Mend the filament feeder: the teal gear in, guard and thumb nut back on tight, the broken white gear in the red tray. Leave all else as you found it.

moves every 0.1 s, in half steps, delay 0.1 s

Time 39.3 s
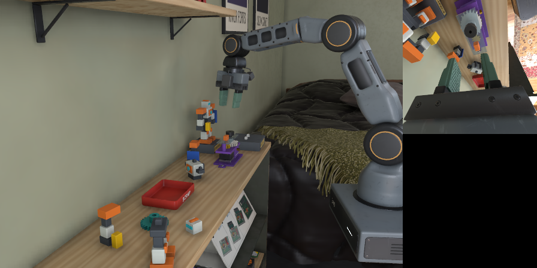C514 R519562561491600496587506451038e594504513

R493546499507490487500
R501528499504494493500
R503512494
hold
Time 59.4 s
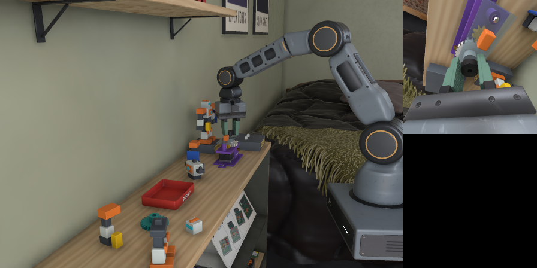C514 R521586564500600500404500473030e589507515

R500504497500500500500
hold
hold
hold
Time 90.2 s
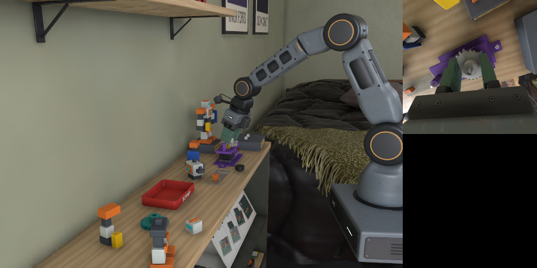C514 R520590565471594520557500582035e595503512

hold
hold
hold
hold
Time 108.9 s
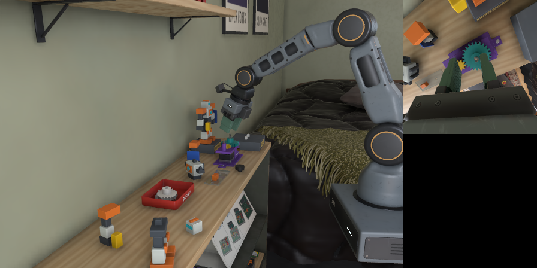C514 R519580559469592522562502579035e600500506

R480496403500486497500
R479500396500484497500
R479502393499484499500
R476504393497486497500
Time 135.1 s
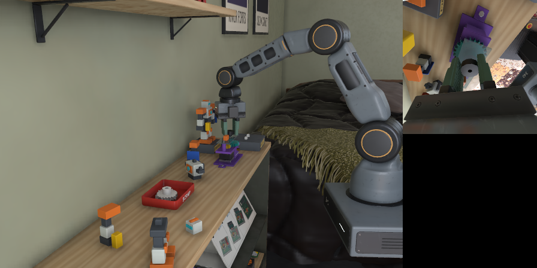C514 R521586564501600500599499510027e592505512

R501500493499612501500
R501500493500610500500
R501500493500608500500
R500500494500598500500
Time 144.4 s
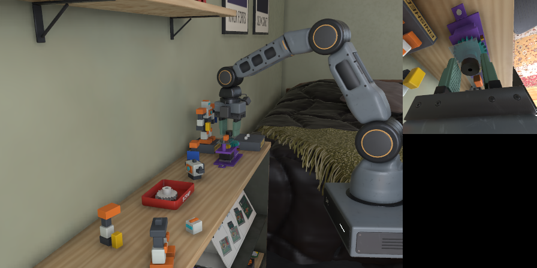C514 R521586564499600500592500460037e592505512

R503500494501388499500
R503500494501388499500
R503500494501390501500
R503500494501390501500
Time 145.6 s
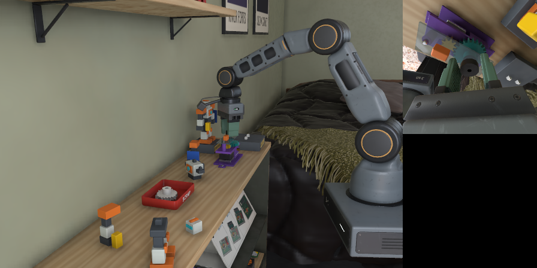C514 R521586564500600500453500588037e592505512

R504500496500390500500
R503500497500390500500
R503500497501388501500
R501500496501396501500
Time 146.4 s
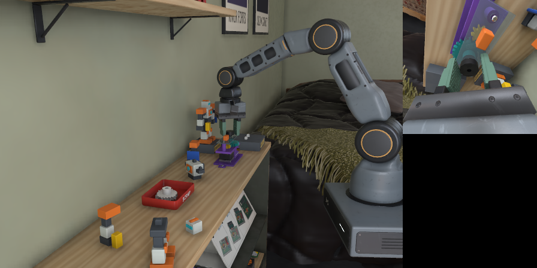C514 R521586564499600500403499476037e592504512

hold
R501500496500500500500
hold
hold
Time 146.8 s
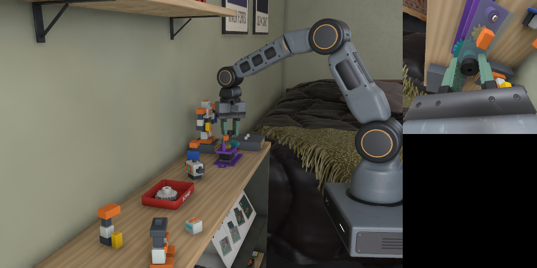C514 R521586564500600500403500476028e592505512

hold
R501500496500506500500
R501500496500532500500
R501500496500562500500
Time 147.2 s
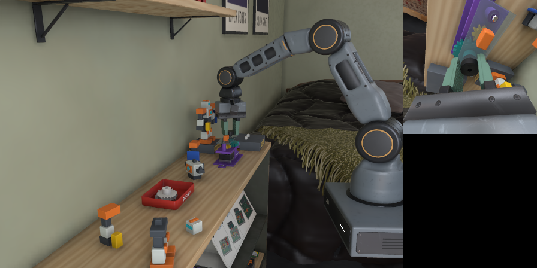C514 R521586564500600500402500478027e592505512

R501500496500588500500
R501502496500604500500
R501502496500610500500
R501502496500610500500
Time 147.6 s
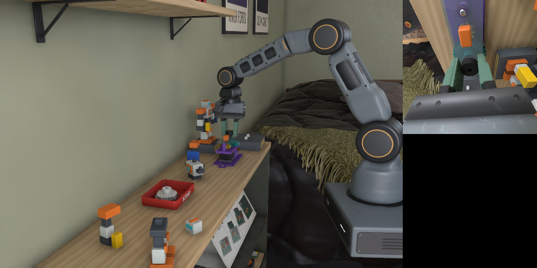C514 R521586564500600500411500546027e592505512

R501502496497610500500
R501502496497612500500
R501502496497612500500
R501502496499610499500
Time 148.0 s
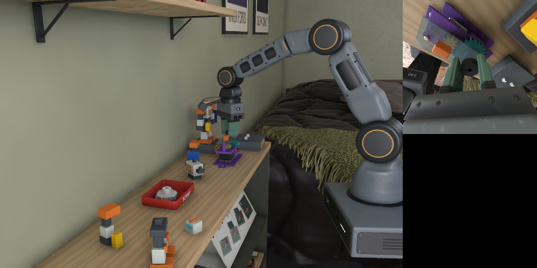C514 R521586564500600500463500593027e592505513

R501502496500610500500
R501502496499612501500
R501502496499612501500
R501502496499610501500
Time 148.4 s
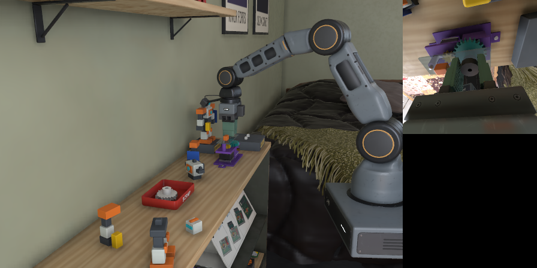C514 R521586564500600500543500590027e591505513

R501502496499610501500
R501502496499612501500
R501502496499612501500
R501502496499610501500
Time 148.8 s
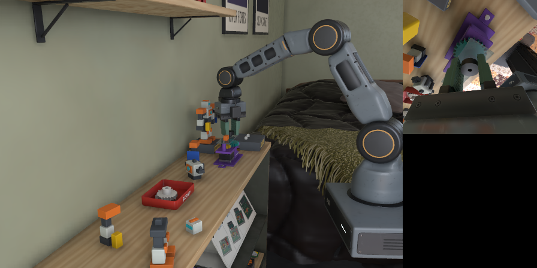C514 R521586564500600500595500530027e591505513

R501502496499610501500
R501502496499612501500
R501502496500612500500
R501502496500608500500
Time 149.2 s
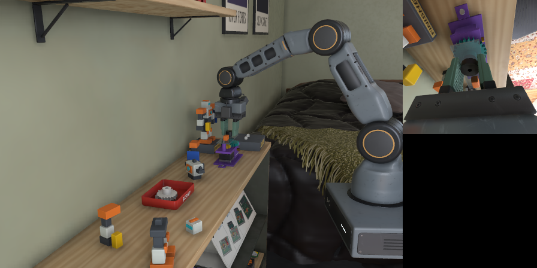C514 R521586564500600500587500451027e591505513

R501502496500596500500
R501502496500580500510
R501502496499548501500
hold
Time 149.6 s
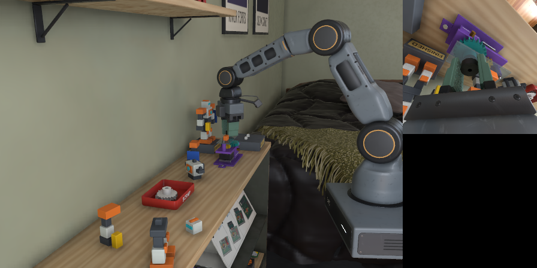C514 R521586564500600500534500406027e591505513

R501502496500502500500
hold
hold
hold
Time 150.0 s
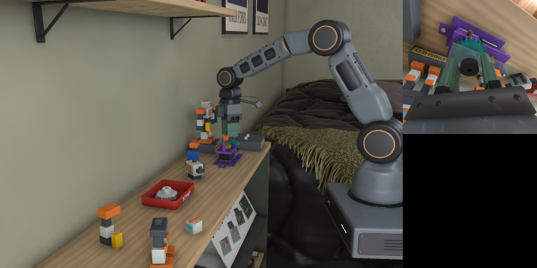C514 R521586564500600500527500404037e591506513

hold
R503498497500484500500
R503498497500464500500
R504498496500432500500
R504500496501404501500
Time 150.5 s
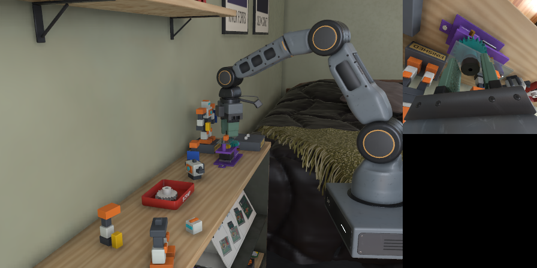C514 R521586564500600500545500410037e591505513

R504500496501392501500
R503500494501390501500
R503500494500388500500
R503500494501388499500
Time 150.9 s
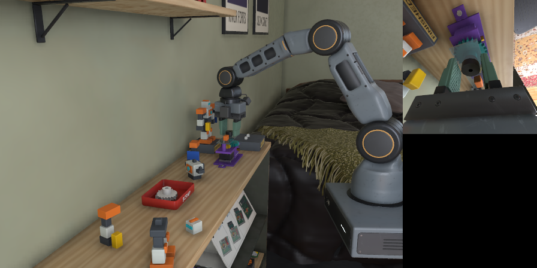C514 R521586564499600500591500460037e591505513

R504500496503390500500
R504500496501390501500
R504500496500388500500
R503500494500388500500
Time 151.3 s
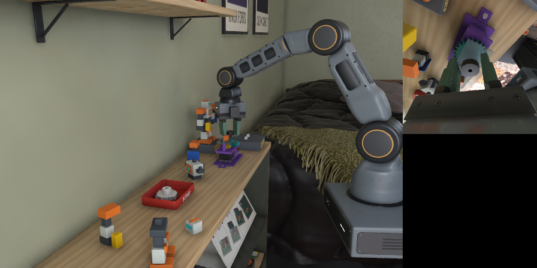C514 R521586564500600500592500540037e591505513

R503500494501390501500
R503500494501390501500
R503498494501390501500
R503498494501388501500
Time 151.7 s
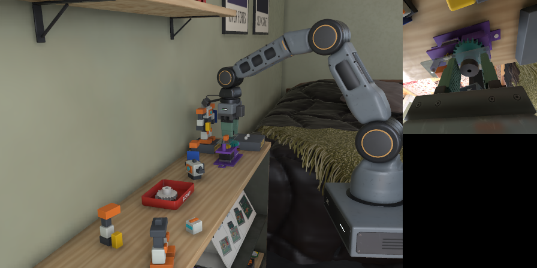C514 R521586564500600499533501594037e592505513

R504500496503388500500
R504500496503390500500
R503500494501390501500
R503498494501388501500
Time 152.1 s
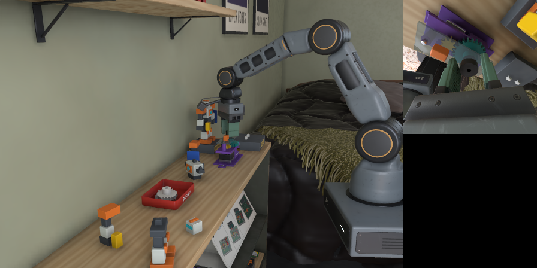C514 R521586564500600500453500588037e592505512

R501498496501388501500
R501500496501390499500
R503500497501390499500
R504500496501396501500
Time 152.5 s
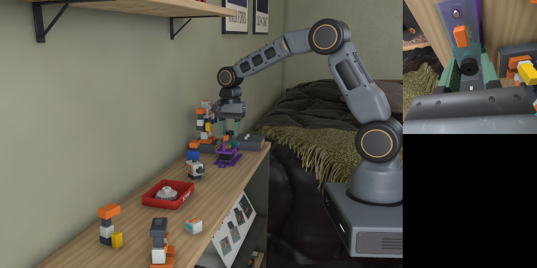C514 R521586564500600500401500516037e592505512

R504500496501434501500
hold
hold
R501500496500500500463
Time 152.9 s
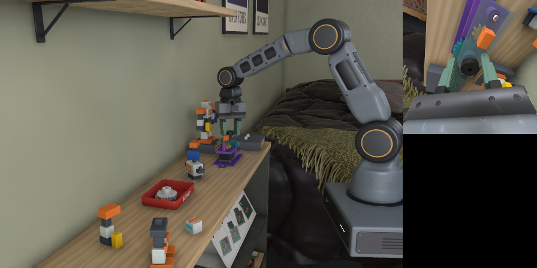C514 R521586564500600500403500476037e592505512

hold
hold
hold
hold
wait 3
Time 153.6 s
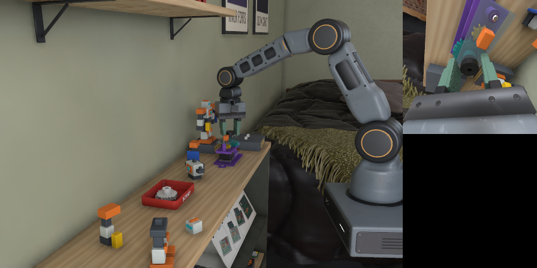C514 R521586564500600500403500476037e592505512

hold
hold
R501500496500506500500
R501500496500532500500
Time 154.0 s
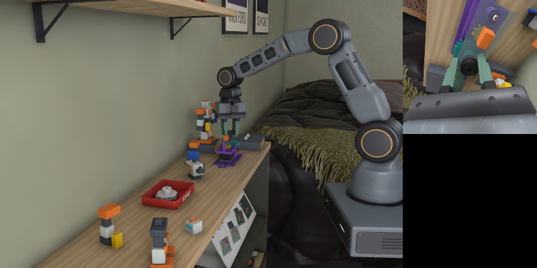C514 R521586564500600500403500476027e592505512

R501500496500564500500
R501500496500588500500
R501500496500602500500
R501500496499610499500
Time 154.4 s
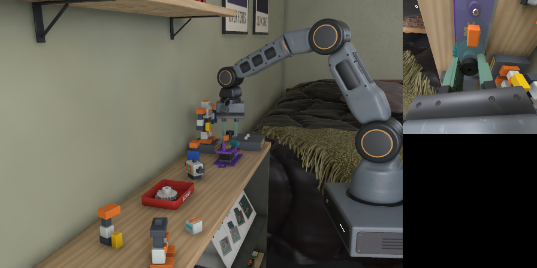C514 R521586564500600500404500526027e592505512

R501500496499612499500
R501500496499612499500
R501500496500610500500
R501500496499610501500
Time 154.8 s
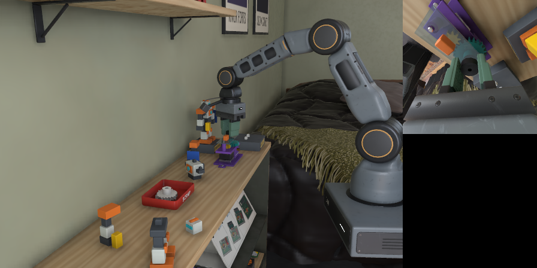C514 R521586564500600500445500584027e592505512

R501500496499612501500
R501500496497612500500
R501500496497610500500
R501500496497610500500
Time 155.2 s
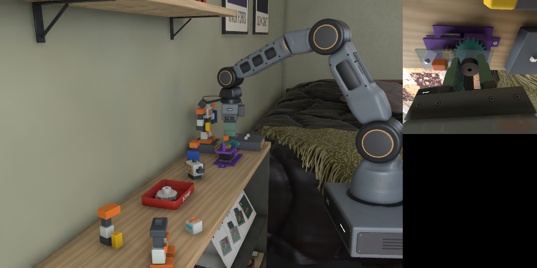C514 R521586564500600500524500597027e592505512

R500500497499612501500
R500500497499612501500
R501500499499610501500
R501500499499610501500
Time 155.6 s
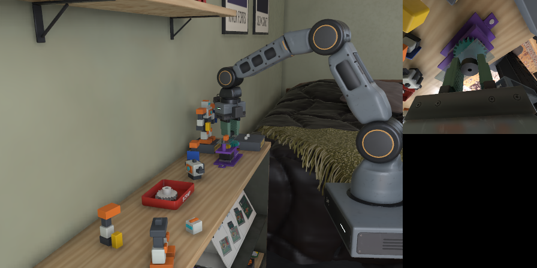C514 R521586564500600500587500549027e591505513

R503500497499612501500
R503500497499612501500
R503500497499612501500
R503500497499610501500
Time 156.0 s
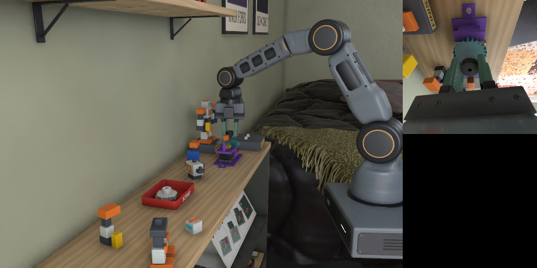C514 R521586564500600500592500460027e591505513

R503500497499608501500
R503500497499598499500
R503500497499580499510
R503500497497546500500
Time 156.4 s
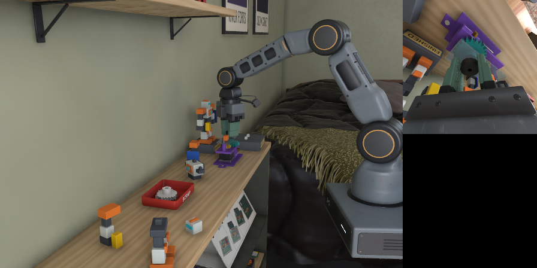C514 R521586564500600500546500411027e591505513

R503500497499516501500
hold
R503502497499500499500
R501502496
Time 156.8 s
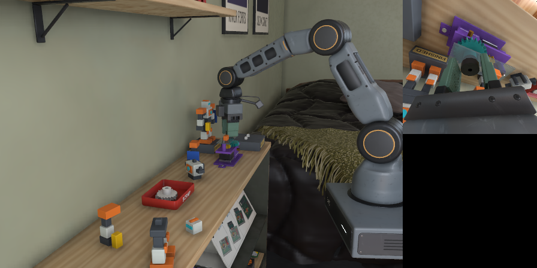C514 R521586564499600500527500404037e591505513

hold
hold
hold
R503500494501484501500
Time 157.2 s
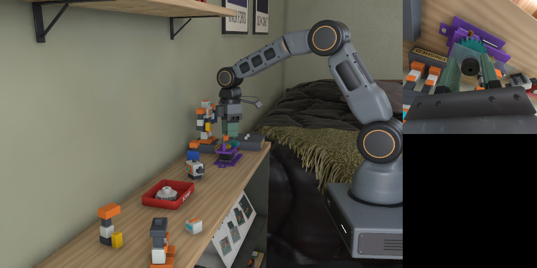C514 R521586564500600499527499404037e590506514

R503500494501464501500
R503500494501432501500
R504500496501404501500
R504500496500392500500
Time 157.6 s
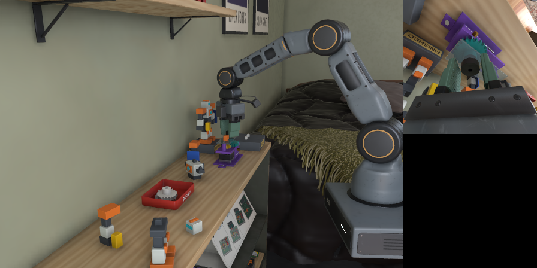C514 R521586564499600500560500420037e591505513

R504500496501390499500
R503500494503390500500
R503500494501390501500
R504500496501390501500
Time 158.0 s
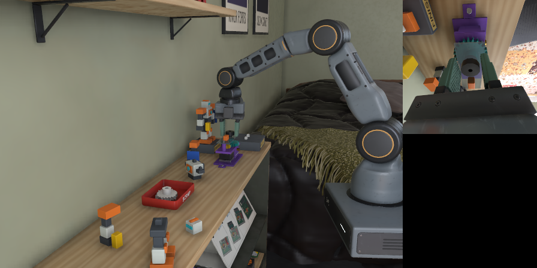C514 R521586564500600500599500489037e591505513

R504500496501388501500
R503500494503388500500
R501498496503390500500
R501498496501390499500
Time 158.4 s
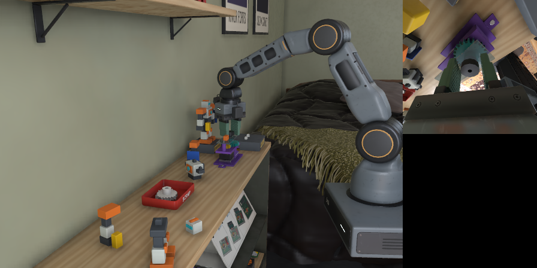C514 R521586564499600500575501566037e592505513

R504500496500390500500
R503500494501388501500
R503500494501390501500
R503500494503390500500
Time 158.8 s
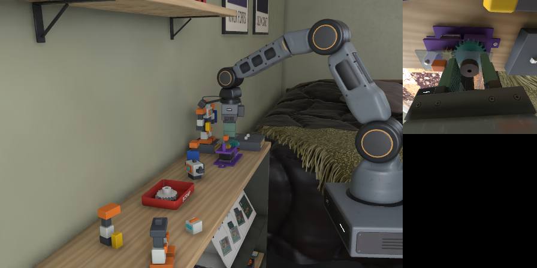C514 R521586564499600500503500600037e592505513

R504500496503390500500
R504498496503388500500
R503498494501396501500
R503500494500434500500
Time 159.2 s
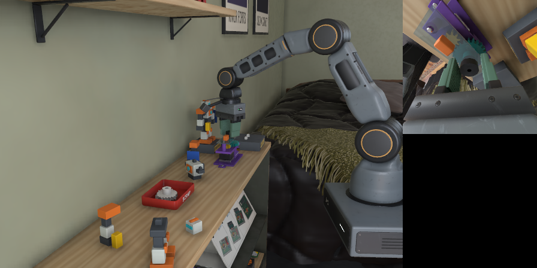C514 R521586564500600500429500571037e592505512

hold
hold
R501498496501500501463
hold
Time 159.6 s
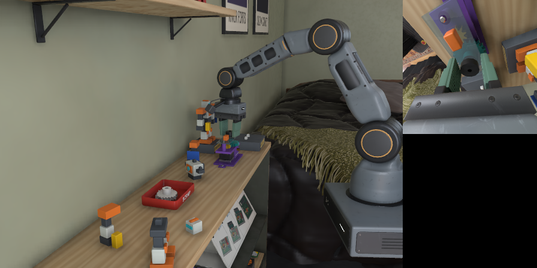C514 R521586564499600500417500555037e592505512

hold
hold
hold
hold
